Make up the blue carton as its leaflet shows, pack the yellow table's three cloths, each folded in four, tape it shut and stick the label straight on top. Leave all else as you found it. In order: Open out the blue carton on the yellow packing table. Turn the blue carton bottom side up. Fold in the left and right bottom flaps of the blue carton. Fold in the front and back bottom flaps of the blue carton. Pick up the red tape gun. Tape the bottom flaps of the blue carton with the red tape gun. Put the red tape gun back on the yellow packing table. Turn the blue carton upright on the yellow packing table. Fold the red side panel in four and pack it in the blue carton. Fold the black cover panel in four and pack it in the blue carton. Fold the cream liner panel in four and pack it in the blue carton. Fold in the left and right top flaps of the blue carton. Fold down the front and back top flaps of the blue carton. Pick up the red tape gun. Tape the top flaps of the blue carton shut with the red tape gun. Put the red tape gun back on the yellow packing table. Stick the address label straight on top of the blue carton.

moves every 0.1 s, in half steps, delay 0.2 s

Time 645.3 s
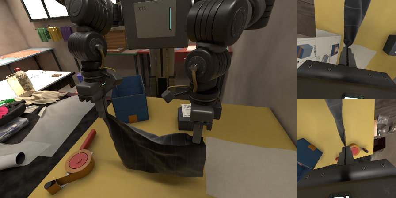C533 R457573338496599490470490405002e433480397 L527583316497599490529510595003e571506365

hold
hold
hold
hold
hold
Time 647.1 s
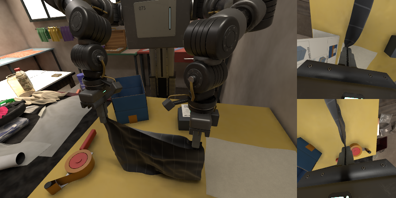C533 R455581342496600491470490405002e428484397 L528591319497599490529510595003e575507364

R511518540504500498500 L512516538504500501500e527490500
R512518538 L512518538506500499500e518490498
R510518537503500500500 L513520537
R511518533503500500500 L510518534503500500500
R511520533504500498500 L510520534503500500500
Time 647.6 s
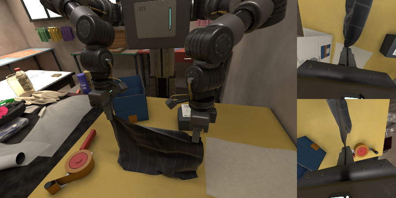C533 R458586352497600493470493405002e424486397 L532596329498600494529507595003e581505365

R509520531 L509520531503500500500
R508522533503500500500 L509522531503500500500
R510522534 L509522531503500500500
R511522533503500500500 L511520533503500500500
R509522531503498500500 L511522533
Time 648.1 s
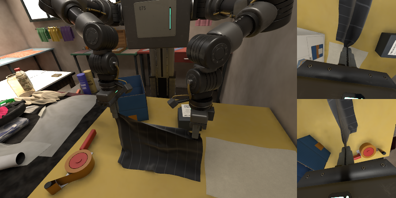C533 R460591360498600496470495405002e422489397 L534601337498600495529505595003e585509365

R509524531504500498500 L511524533504500498500
R509526531 L511528533
R508528533503500500500 L509530531
R510528534 L508530533503500500500
R511530533503500500500 L511528533
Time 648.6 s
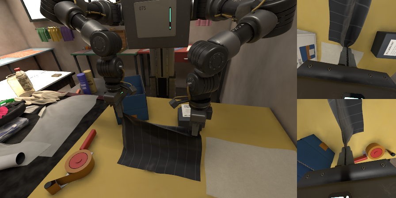C533 R463597368499600498470498405002e421493397 L537608345499600498530502596003e589513366

R513530534 L512530535503498500500
R511530533503500500500 L510530534503500500500
R509528531 L508528530503500500500
R505518521503498500500 L506518519
hold
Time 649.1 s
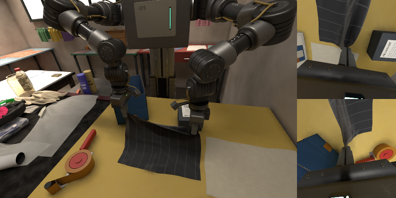C533 R465605376499600500470500405002e421499396 L539615354500600500529500596003e592519367

hold
hold
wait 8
R497514493 L500512497
R495526487 L500524493
R494534484 L500530490e486514500
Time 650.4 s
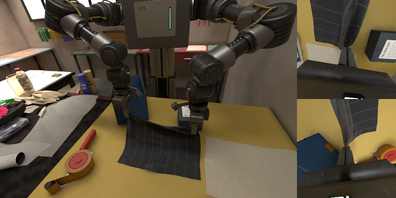C533 R466607378499600501471501404002e422500396 L540617355500600500529500596003e592520367

R496532482 L498530489e486512500
R496530482 L498528489
R494526478 L498524489
R493522475 L499518484
R491520471 L497516480
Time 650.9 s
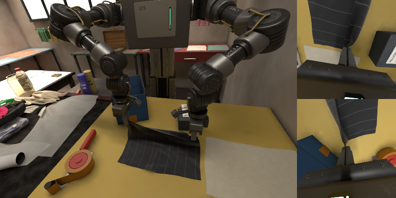C533 R464615373499600501471501404002e424507396 L539625352500600500529500596003e589524367

R489516467 L495512477
R490514466 L493510475
R490514466 L493508475
R490514466e506526502 L495510477
R489518467 L496512478
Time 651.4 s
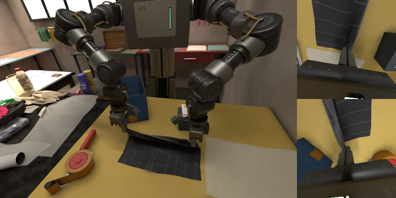C533 R462620365499600501471501404002e427511395 L538628346500600501529500596003e585526367

R488522469 L495514477
R491524469 L494514478
R492524470 L495514479
R491524471 L497514480
R490526473 L497514480
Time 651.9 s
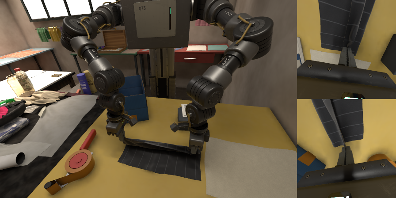C533 R460625356499600501471501404002e431518395 L537632341500600501529500596003e580528368

R493528475e521538505 L496516485
R494528478e519542508 L497516488
R496530482e520542510 L498516489
R494530484e530540507 L498516489
R494532484e533538509 L498516489
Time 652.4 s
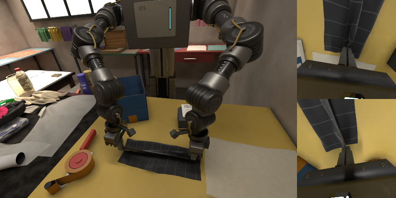C533 R458633350499600501471501404002e437527396 L536636337500600501529500596003e575531368

R496528485e536532508 L497516490
R497520490e524520507
Re509506504
hold
hold
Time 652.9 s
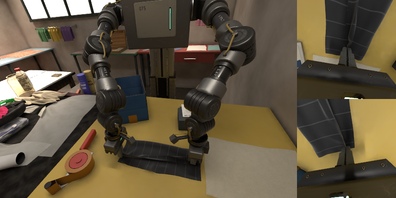C533 R457639347499600501471501404002e444534397 L535639335500600500529500596003e572534369

hold
hold
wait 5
R501498498500500500518 L498500489500500500522
R502496494500500500538 L495498479500500500540
R501496491 L491498474500500500540
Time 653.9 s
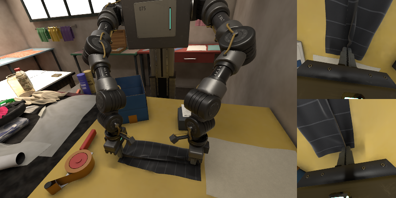C533 R457638347499600501470500404007e444534397 L535639334500600500529500596003e571534369

R499496492500500500535 L490496476500500500540
R497492493 L492492480500500500540
R497488493 L493488485500500500540
R500480497 L497480490498500499540
R500472500 L500474497498500499530
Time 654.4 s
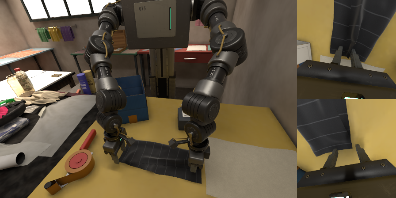C533 R457636345499600501470501404056e446533397 L533637328500600500529500596048e564534370

R505464503 L499466502500500500500
R510460507 L498464506
R513458509 L499462509
R513458509 L497462510
R513460509 L499462509
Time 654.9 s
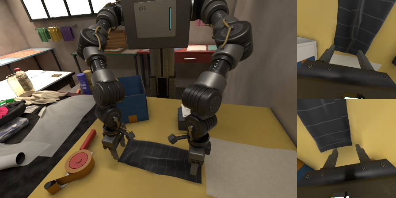C533 R458628346499600500470500404056e440525395 L533629329500600500529500596071e569528368

R511464508 L497468510
R508476506 L498478506
R502490504
hold
hold
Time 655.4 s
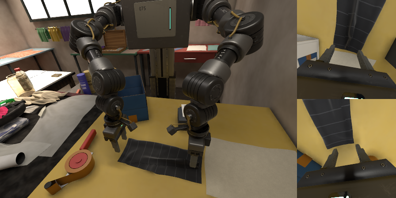C533 R461621348499600501470500404056e436519394 L533623331500600500529500596071e572523366

hold
hold
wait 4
L492510504500500500460
L484520508500500500460
L479526512500500500460
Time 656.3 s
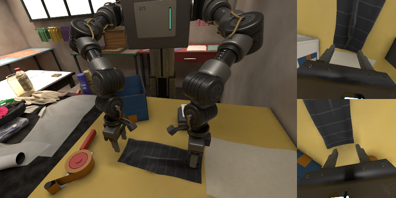C533 R460621348499600501470501404056e436519394 L532623331500600500529500596071e572524367

L480524510500500500460
L480524510500500500472
L480524510500500500483
L484524508
L489520505
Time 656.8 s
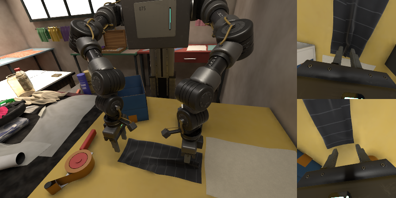C533 R460621348499600501470501404056e436519394 L527630333500600501529499596014e566529368

L493520503
L493520503
L494522501
L498520499
L500522500498500499500
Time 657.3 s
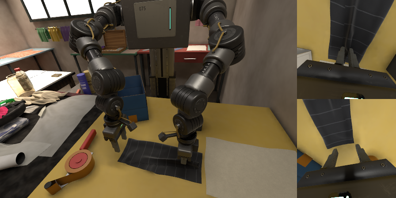C533 R460621348499600501470500404056e436519394 L525635334500600501529500596014e562533370

L502520501
L500512500
L500504500
hold
hold
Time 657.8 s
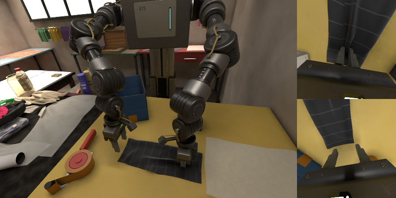C533 R460621348499600501470501404056e436519394 L525639334500600500529500596014e560536371

hold
L500502500
L500504500
L500506500
L500506500
L500506500
L500504500
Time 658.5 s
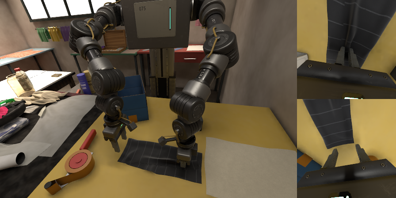C533 R460621348499600501470501404056e436519394 L525640334500600500529500596014e560537371

L500502500
L500502500
hold
L500504500
hold
hold
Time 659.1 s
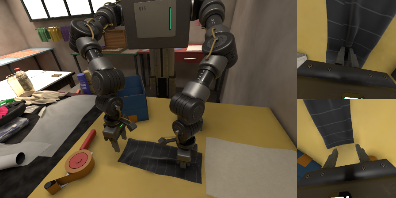C533 R460620348499600501470500404056e436519394 L525641334500600500529500596014e559537372

hold
L500492500
L500486503500500500520
L501488508
L504496515
L503502512
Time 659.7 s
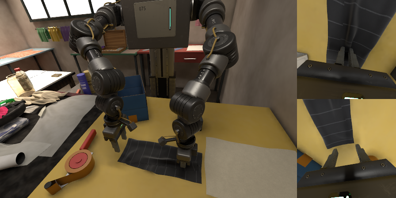C533 R460621348499600501470501404056e436519394 L525639334500600500529500596014e561536371

L502508504
L500508500502500501500
hold
hold
hold
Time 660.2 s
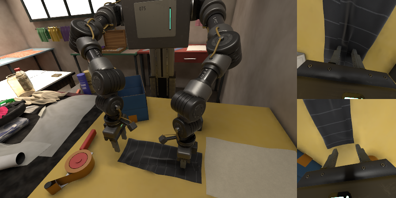C533 R460621348499600501470501404056e436519394 L525640336500600500529500596034e562537371

hold
L500502500
L500506500
L500508500
L500506500
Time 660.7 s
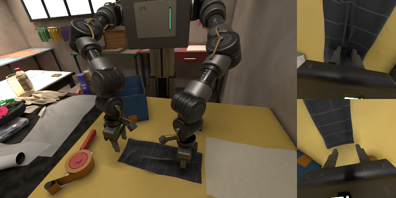C533 R460621348499600501470500404056e436519394 L525641336500600500529500596034e562537371

hold
hold
hold
L502502501
hold
hold
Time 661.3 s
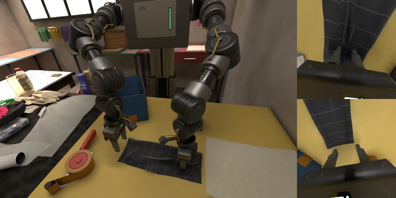C533 R460621348499600501470500404056e436519394 L525641336500600500529500596034e562537371

hold
L500502500500500500507
L500502497
L499502494500500500514
L499502492
L496502492500500500507
L496502492
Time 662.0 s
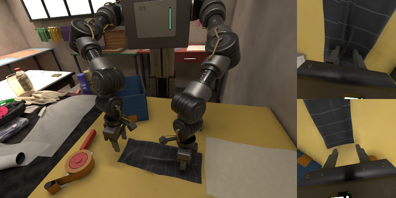C533 R460620348499600501470500404056e436519394 L525641335500600500529500596047e561537371

L499502492501500498508
L499502492
L497502490500500500507
L497502490
L499502492
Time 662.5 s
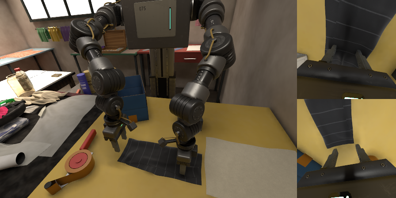C533 R460620348499600501470500404056e436519394 L524641333500600500529500596068e557538372

hold
hold
L500504500
hold
L500502500
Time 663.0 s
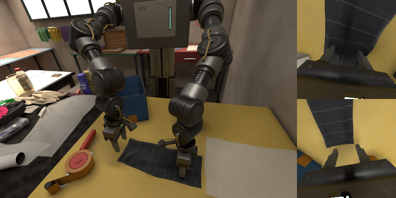C533 R460620348499600501470500404056e436519394 L524641332500600500529500596069e556538373

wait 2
L500502500500500500506
L500502497
L499502494500502500508
L497502493
hold
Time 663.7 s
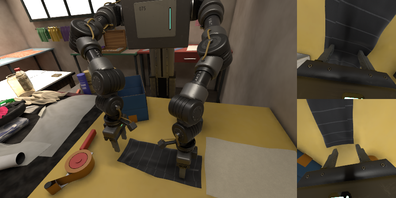C533 R460620348499600501470500404056e436519394 L524641331500600500529500596079e555538373

hold
hold
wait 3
R503498500500506500504 L500486500501498498500
R507496497498510499500 L500472500
R511494498498512499500 L503462500
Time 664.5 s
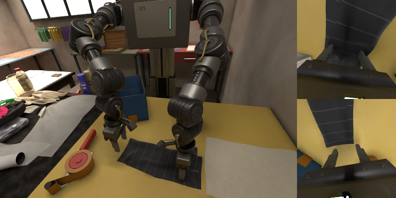C533 R460620348499600501470500405056e436519394 L524641331500600500530500595079e554538373

R513494499498514499524 L508462503
R516494499498520499500 L512464504
R518496498496526499500 L516468504500502500500
R521498498494530498500 L521472505502504501500
R523498499494532498500 L523472506502504501500
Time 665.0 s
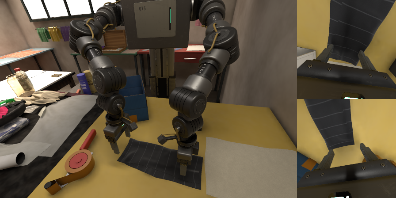C533 R464619347500600499457499410084e436519394 L525632331501600500529500596079e562531369

R523498499496534499500 L524474507500504500500
R524498497496532499500 L524474507500504500500
R524498497494532498500 L524474507500504500500
R524498497494532498500 L524474507500504500500
R524498497496532499500 L524474507501504498500
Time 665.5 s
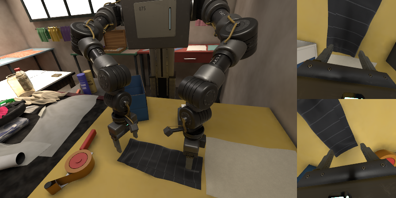C533 R469619347500600494433496426084e437521394 L531625333500600500533500594079e573526367

R526498499496532499500 L524474507501504498500
R526498499494532498500 L526474509502504501500
R526500499494532498500 L527474510502504501481
R528500498494532498500 L529474511500506500500
R530500499494532498500 L530478517500510500500
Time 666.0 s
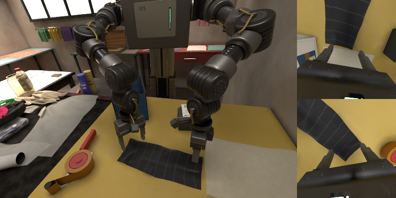C533 R476618346499599489414494449084e440523394 L538619335500600500536500593079e582521366

R530502499495530497500 L534478517500510500500
R533504499495530497500 L534478517500510500500
R533504499495532497500 L534478517500512500500
R533502499494532498500 L535480520503512500500e536474504
R533502499495530497500 L535480520503510500500e540478506
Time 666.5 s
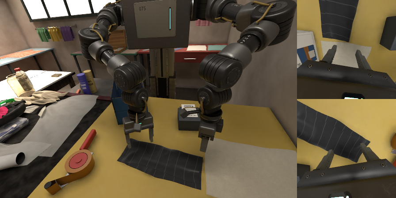C533 R484619346498599485403494475084e446526395 L546613339500600500544500590060e593516367

R533504499495530497500 L533478519500510500500e543482509
R532504501495530497500 L534478517500510500500e540484509
R533502499494530498500 L534478517500510500500
R533504499494530498500 L535480520500510500500
R532504501495530497500 L535480520500510500500
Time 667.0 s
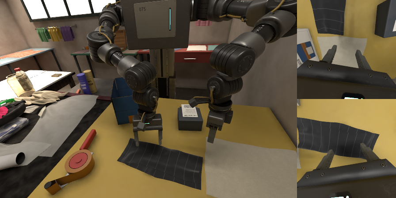C533 R493620345496598481400497505084e454529396 L556607344500600500553500585060e604511369

R533502499495530497500 L534478517500510500500
R530502499495530497500 L533480516500510500500
R519502501496520499500 L519488511
L508496506503502500500
R498500499
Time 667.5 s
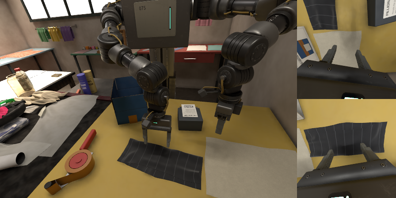C533 R500620345494598479404500529084e462531397 L563602348500600500559500580060e613508372

hold
hold
hold
hold
R502498501
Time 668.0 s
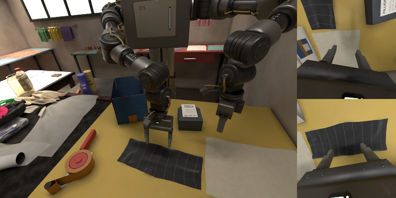C533 R500621345493597478405500530084e462531397 L563602348500600501560499580060e613508372

hold
hold
hold
hold
hold
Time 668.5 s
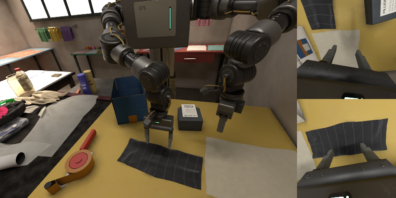C533 R500620345493597478405500530084e462531397 L564602348500600501560499580060e613508372

R500500500
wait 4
Re494522505
Re490536510
Re489540512
R498500499e493534513 L498498499
Re495536514
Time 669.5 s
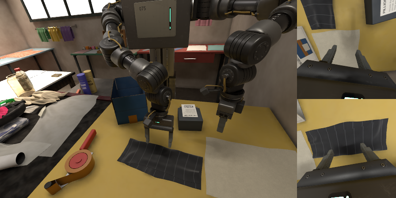C533 R500620345493597478405500530084e461537399 L564602348500600501560499580060e613508372

Re497536515
Re496538516
Re497536518
Re499538519
Re499540522
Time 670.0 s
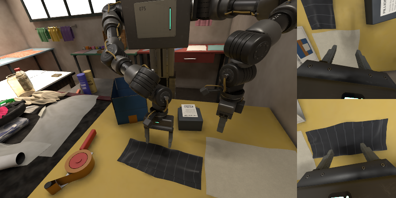C533 R500620345493597479405500530084e461546402 L564602348500600501560499580060e613508372

Re501542523
Re504542525
Re505542528
R500502500e505540528
R500514497498502499500e502528518
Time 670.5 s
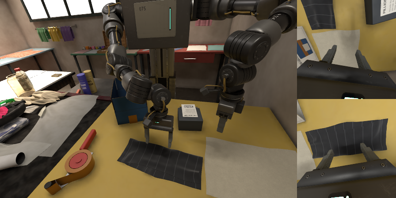C533 R501620345493597479405500530084e461556408 L564602348500600501560499580060e613508372

R500528493497506500500e499514509
R500534490497508500500
R503536490497508500500
R503536490497508500500
R501534491497508500500
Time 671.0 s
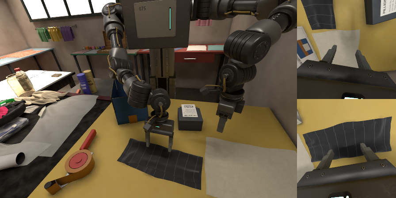C533 R501627344492597478406500534084e462559411 L564602348500600501560499580060e613508372

R500532493
R501532496
R500532497
R498530499
R500520500
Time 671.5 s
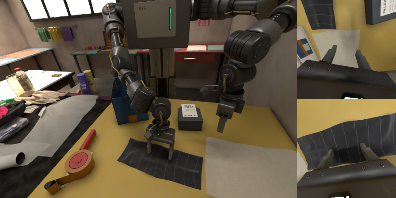C533 R501636342491597477407500538084e465558410 L564602348500600501560499580060e613508372

R500508500
hold
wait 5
R499502502
R498508499
R498510499
